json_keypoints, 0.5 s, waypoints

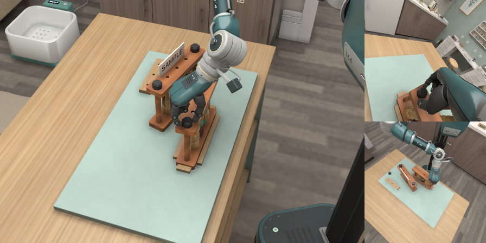R 497 -55 192, 0 0 -100, 100 10 0, 18, tips 14 23 124, 16 67 126, 7 45 69, -10 42 61, -22 41 56. Base. Camera 671 771 1064, -13 -68 -72, -98 20 0
{"arm": {"points": [497.1, -54.7, 311.9, 477.8, -56.4, 192.0, 515.7, -52.7, 191.9], "thumb": [14.5, 22.7, 124.3], "index": [15.5, 67.1, 125.9], "middle": [6.6, 44.5, 69.3], "ring": [-9.9, 42.4, 61.5], "little": [-21.7, 40.8, 56.0]}, "base": [0.0, 0.0, 0.000]}

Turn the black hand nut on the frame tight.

{"arm": {"points": [497.5, -55.0, 312.0, 485.5, -56.1, 192.0, 508.8, -53.7, 192.0], "thumb": [0.3, 34.0, 124.7], "index": [29.5, 56.3, 125.1], "middle": [6.6, 44.5, 68.5], "little": [-21.1, 40.8, 55.2]}}
